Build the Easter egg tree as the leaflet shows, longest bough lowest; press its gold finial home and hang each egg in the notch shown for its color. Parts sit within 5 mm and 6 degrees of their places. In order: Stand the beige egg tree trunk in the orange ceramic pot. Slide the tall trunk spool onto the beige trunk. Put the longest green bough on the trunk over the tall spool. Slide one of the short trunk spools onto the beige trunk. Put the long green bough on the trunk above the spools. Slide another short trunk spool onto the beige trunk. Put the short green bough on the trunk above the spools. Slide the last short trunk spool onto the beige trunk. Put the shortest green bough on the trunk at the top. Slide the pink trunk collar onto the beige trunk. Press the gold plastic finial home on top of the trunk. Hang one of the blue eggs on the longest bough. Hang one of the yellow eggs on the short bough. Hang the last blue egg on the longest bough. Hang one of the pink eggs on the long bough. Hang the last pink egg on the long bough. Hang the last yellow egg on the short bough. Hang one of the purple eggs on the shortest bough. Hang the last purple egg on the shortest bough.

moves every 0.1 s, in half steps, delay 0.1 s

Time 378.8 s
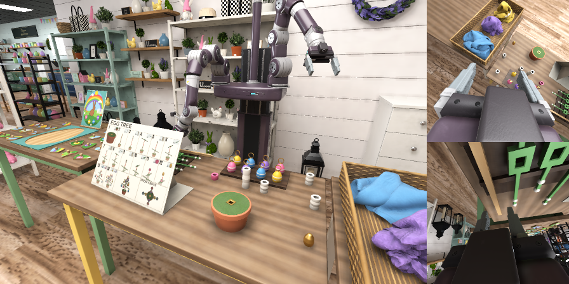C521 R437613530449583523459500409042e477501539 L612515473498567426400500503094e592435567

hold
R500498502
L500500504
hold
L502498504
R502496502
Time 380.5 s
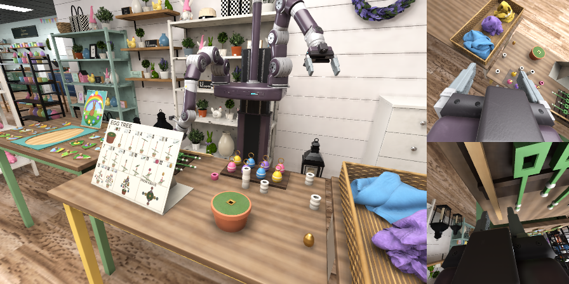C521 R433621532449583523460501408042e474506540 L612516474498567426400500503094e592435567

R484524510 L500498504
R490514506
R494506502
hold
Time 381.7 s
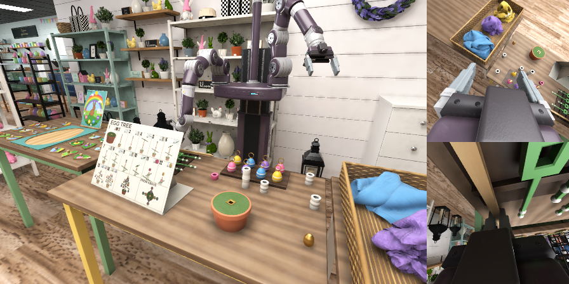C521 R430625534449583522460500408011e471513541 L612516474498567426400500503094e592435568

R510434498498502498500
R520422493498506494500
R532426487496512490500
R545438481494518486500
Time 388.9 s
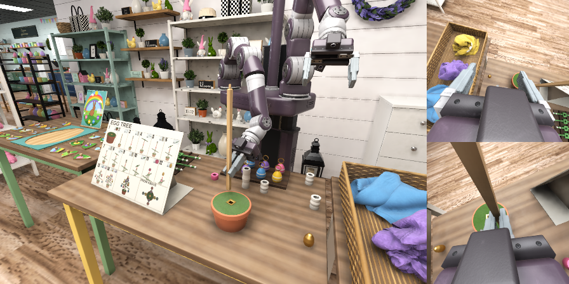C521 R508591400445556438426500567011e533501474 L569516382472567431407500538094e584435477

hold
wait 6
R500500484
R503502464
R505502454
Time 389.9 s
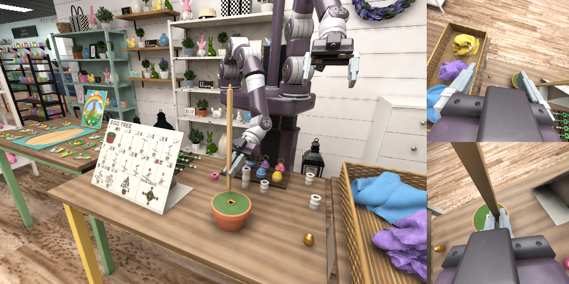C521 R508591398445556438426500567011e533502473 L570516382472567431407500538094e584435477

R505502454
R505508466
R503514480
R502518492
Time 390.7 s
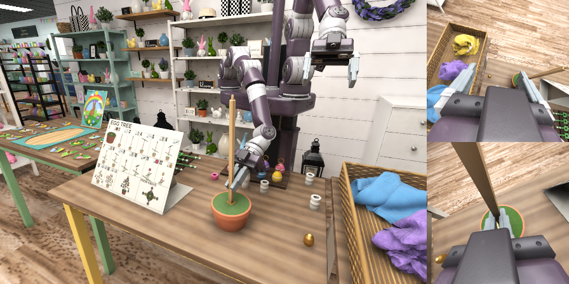C521 R509597387445556438426500567011e533513469 L570516381472567431407500538094e584435477

hold
R500500504
R500514502
R500528502
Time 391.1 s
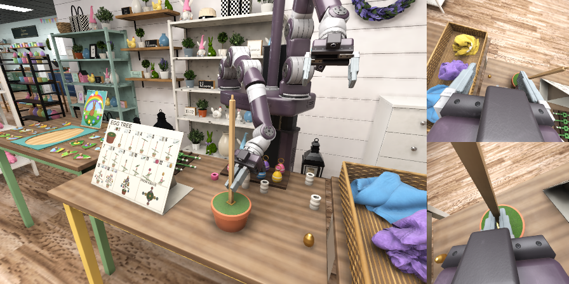C521 R509597387445556438426501567011e533513469 L570516381472567431407500538094e584435477

R500530502
R500526504
R500516504
R500508502500500500533
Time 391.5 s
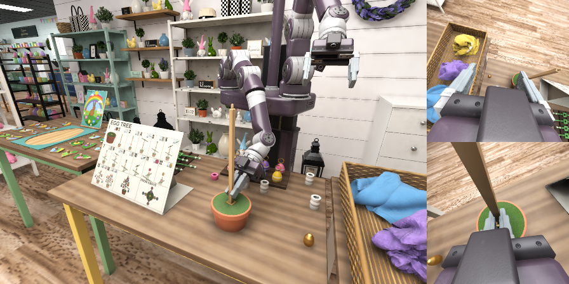C521 R509604387445556438426501567011e533520469 L570516381472567431407500538094e584435477

hold
hold
hold
hold
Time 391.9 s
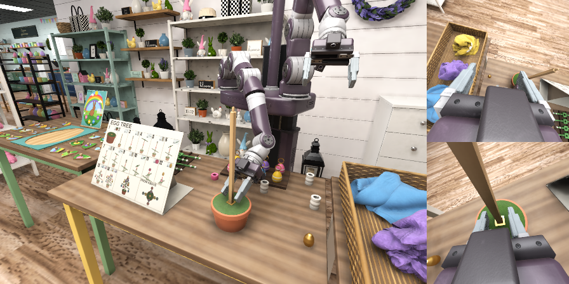C521 R509605387445556438426500567044e533521469 L569516381472567431407500538094e584435477

hold
hold
hold
R502496506
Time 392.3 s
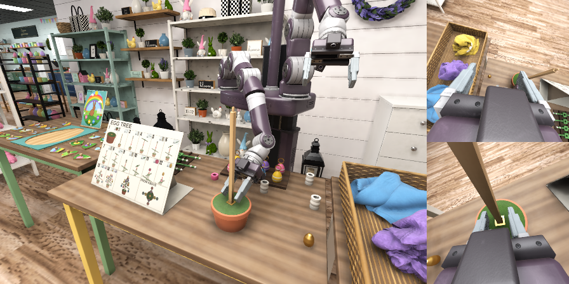C521 R509605387445556438426500567044e533521469 L569516381472567431407500538094e584435477

R512490516504500496500 L496502508504506498500
R523480529508500492500 L492508514510512494500
R535470545512500488500 L487514520516518490500
R539464555514500486500 L483522526520522489492
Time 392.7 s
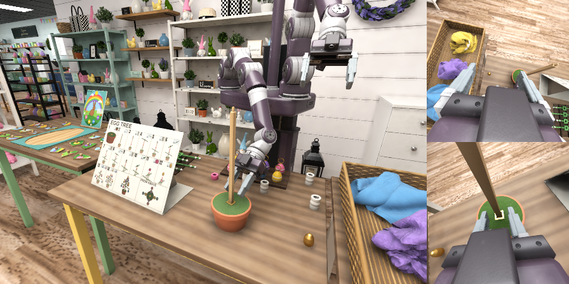C521 R513602392447561441426501567044e535516469 L568517383470571437410501544094e584434476

R523468555512500490500 L481526532520522485500
R501472550508500494500 L479530533521522481491
R475472549 L475534535521522477500
R451470553 L475538535519520472492
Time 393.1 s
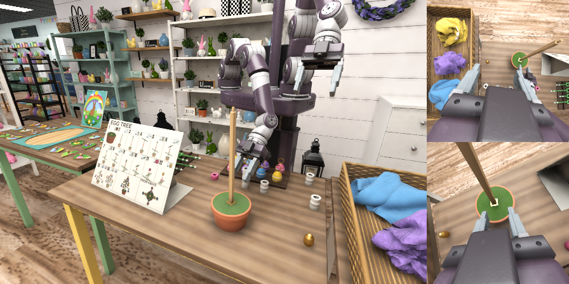C521 R517595403452568444425501566044e536500473 L564524389471584454419504559077e584433471

R436468560498500500500 L473542537517518470500
R428464566496500500503 L471548539513518470491
R426462568 L469552541509520472500
R426462570498500502500 L467560541507522472500e473514463
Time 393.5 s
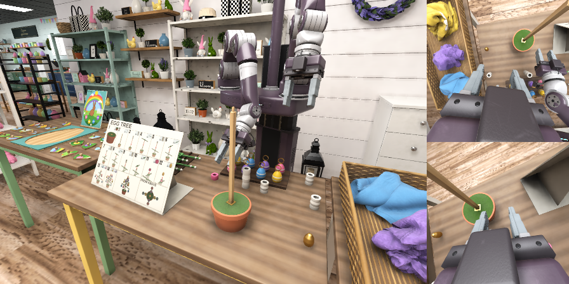C521 R503588416453567443424503565047e528489479 L558535397485594468430513570060e581433466

R424464570 L465570541505528478500
R424464568498502500503 L463576539502532486500
R424462566 L467578535500534498500
R426462566500500500503 L471576533500534508497
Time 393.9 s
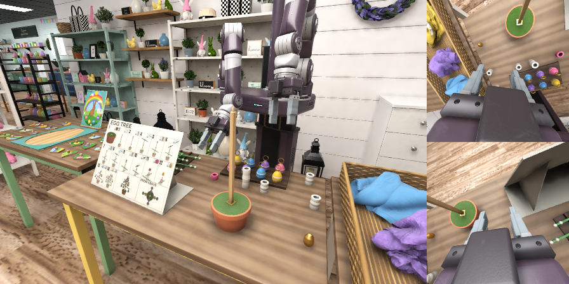C521 R487580431454567442424504565050e518478489 L549551405493596473450520584060e573437456

R438468558 L481562528502528512500e474524441
R449472549 L487548522502522512500
R451474543500502500500e471476543 L491544520502520514500
R445470553502502498500 L491550524502522518500
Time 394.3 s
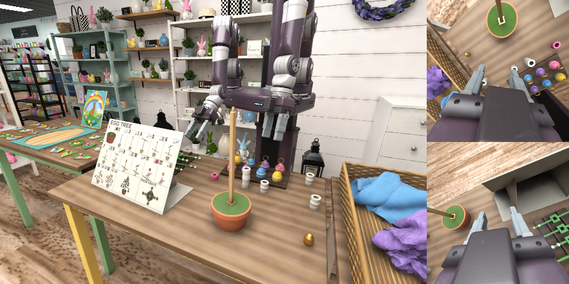C521 R475574442455567441424505564053e508470498 L545564410480595477467516593057e567443444

R434462562502502498503 L489558530503526522500
R430460568502502498500 L489564534505528524500e504570420
R430458570502504498500e465456547 L491568538505528526500e512584422
R432456572502504498500e463450535 L493570540505526526500e518596420
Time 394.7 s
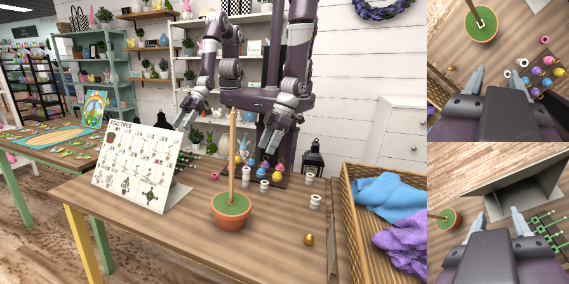C521 R461566456456569442424506565056e502464512 L542579417462591487485508599057e565454428

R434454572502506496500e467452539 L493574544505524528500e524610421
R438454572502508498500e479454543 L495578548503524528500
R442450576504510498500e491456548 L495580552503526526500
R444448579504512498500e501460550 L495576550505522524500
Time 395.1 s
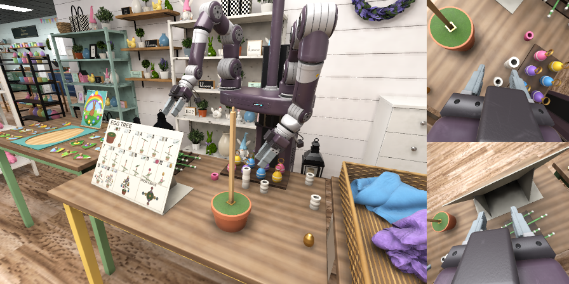C521 R447556471456571445427507568056e495453521 L540596427443582501505502600057e569478412

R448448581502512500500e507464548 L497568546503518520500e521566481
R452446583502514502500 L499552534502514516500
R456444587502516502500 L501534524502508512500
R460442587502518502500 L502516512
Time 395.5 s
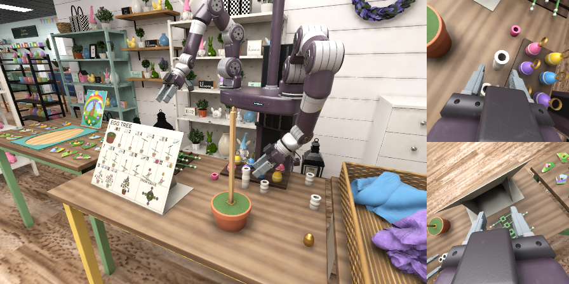C521 R437544489451572450433506574056e497444532 L539610437432573512518500598057e575501406

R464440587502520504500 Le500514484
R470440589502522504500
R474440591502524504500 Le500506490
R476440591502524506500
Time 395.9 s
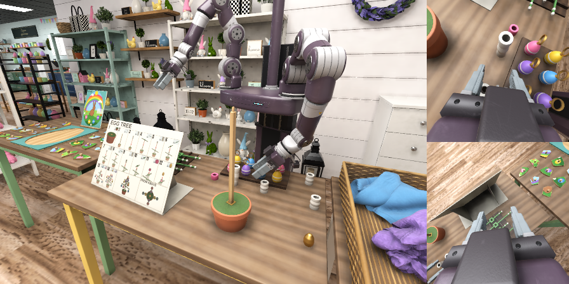C521 R430531508443571458445505583056e504437540 L539611437432572513519500598057e576505405

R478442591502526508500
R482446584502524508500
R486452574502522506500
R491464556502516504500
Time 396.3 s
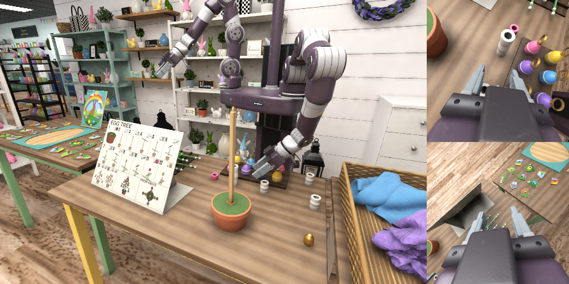C521 R426520526433568469460502592056e514433543 L539611437432572513518500598057e576505404

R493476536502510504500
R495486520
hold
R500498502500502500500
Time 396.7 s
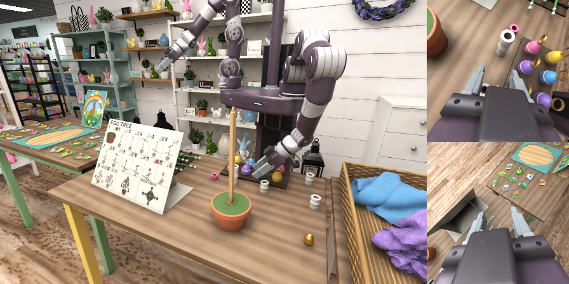C521 R425516533430567474466500594056e518432543 L539611437432572513518500598057e576505404

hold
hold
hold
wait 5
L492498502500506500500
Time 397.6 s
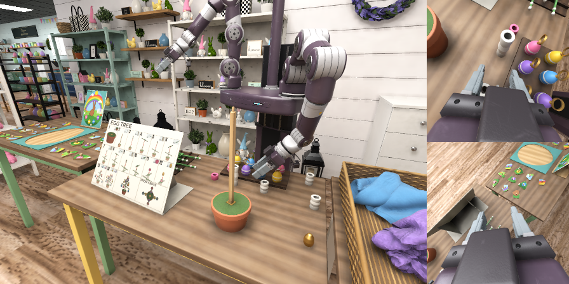C521 R425516533430567475466500594056e518432543 L539611437432572513518500598057e576505404

L480498503500514500500
L468496507500520500500
L462496509500524500500
L462496507500524502500
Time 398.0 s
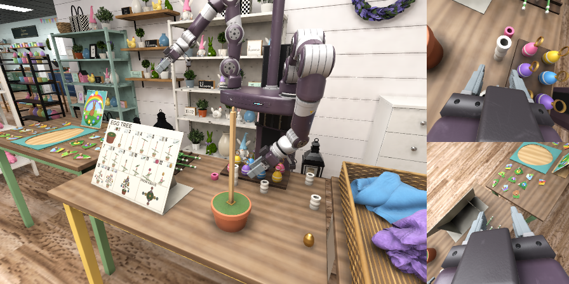C521 R425516533430567475466500594056e518432543 L534611438434572521530500595057e569504405

L468496507500520502500
L478496505500514500500
L486498504500510500500
L494498502
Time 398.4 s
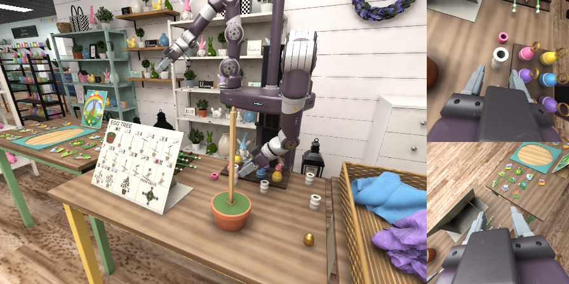C521 R424516533430567475466500594056e518432543 L527610439438572530543500590057e559502407

hold
hold
hold
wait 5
L488510506
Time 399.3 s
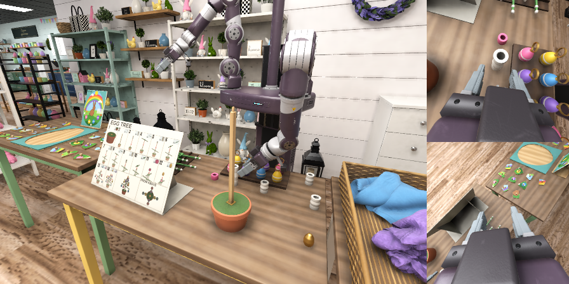C521 R424516533430567475466500594056e518432543 L526610439438572530544500590057e558501407

L476524511
L470534517
L468536517
L474530515
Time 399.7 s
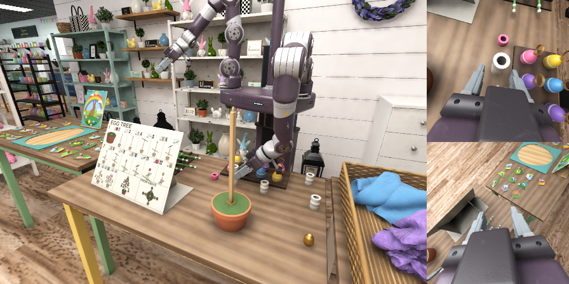C521 R425516533430567475466500594056e518432543 L522615442438572531544500590057e551506409

L484520512
L492512506
L496506502
L498502502
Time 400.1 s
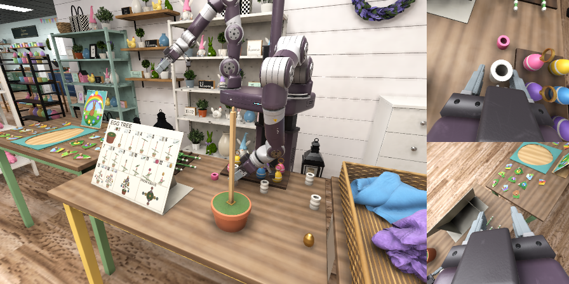C521 R424516533430567475466500594056e518432543 L517620444438572531544500590057e546512413

hold
hold
L502498502500500500460
L502498500500500500460
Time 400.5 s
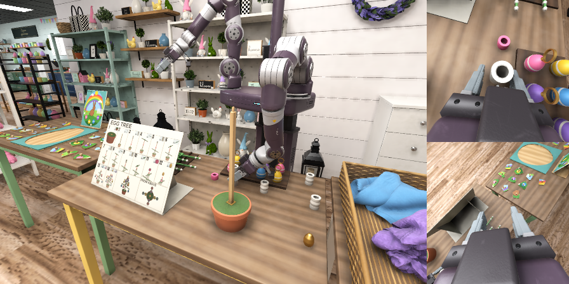C521 R424516533430567475466500594056e518432543 L517621444438572531544500590057e545512413

L502498500500500500460
L500500500500500500490
L500496502500500500490
L502478502498500500490
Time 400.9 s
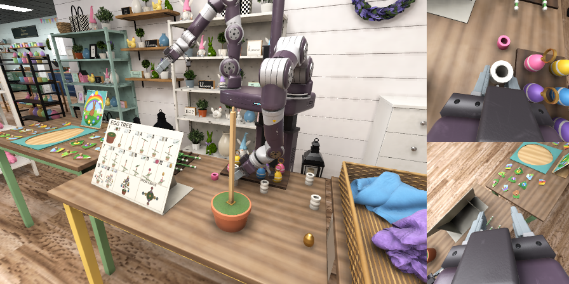C521 R424516533430567475466500594056e518432543 L517621444438572531544500590035e545512413

L502454500
L498426492500498502500
L496406486502494502500
L495400472502490500500
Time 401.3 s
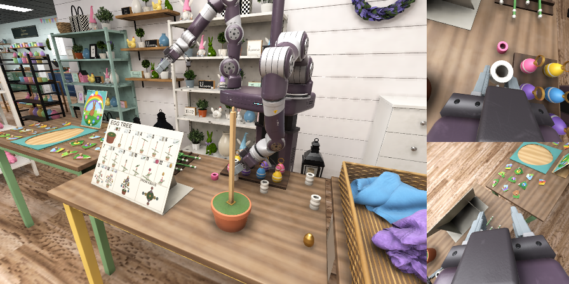C521 R424516533430567475466500594056e518432543 L517611443437572529543501590035e546502413

L491400458502488502500
L489402452502484502500
L489404450502482502500
L491404448502482502500
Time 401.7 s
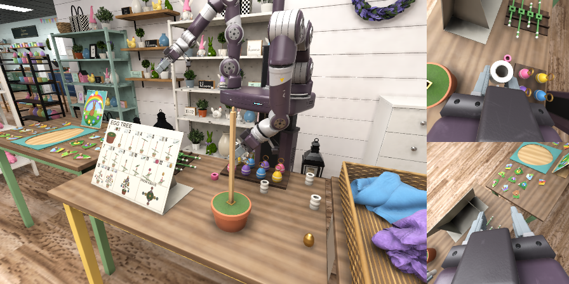C521 R424516533430567475466500594056e518432543 L515589435434572523533500594035e551479417

L491402446502482502500
L489402446502482502500
L491402448502480502500
L491402448500480502500
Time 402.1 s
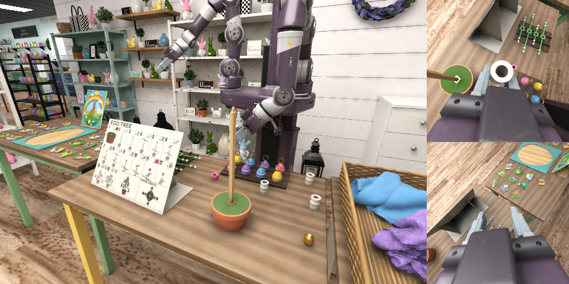C521 R424516533430567475466500594056e518432543 L513568423431571514520499598035e559459426

L493400450500480502500
L493398452500480502500
L493400452500480502500
L493400450500478502500
